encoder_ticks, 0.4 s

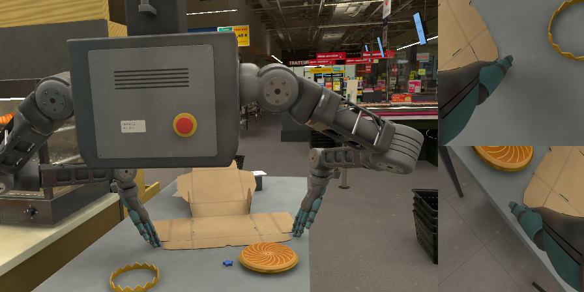R joints 7 63 -28 101 67 -76 -79, 396 -429 863, 8 -48 -87, -15 86 -49, 27, tips 56 104 74, 26 141 100, 5 151 105, -17 145 98. L joints 10 55 -50 128 43 -80 -22, 282 219 864, -8 50 -86, -15 85 50, 28, tips 56 -104 74, 26 -141 101, 6 -153 103, -18 -145 98. Torso joints 455. Base. Camera -793 -194 1344, 98 9 -17, 9 -100 -4
2126,2767,1732,3202,2813,1183,1154,27,56,104,74,26,141,100,5,151,105,-17,145,98,2158,2673,1479,3500,2533,1134,1793,28,56,-104,74,26,-141,101,6,-153,103,-18,-145,98,455,0,0,2048

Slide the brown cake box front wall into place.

2124,2764,1726,3203,2801,1184,1161,27,56,104,74,27,143,97,4,154,100,-18,144,97,2156,2672,1476,3494,2530,1137,1792,28,56,-103,74,26,-144,97,3,-153,102,-18,-145,98,454,0,0,2048
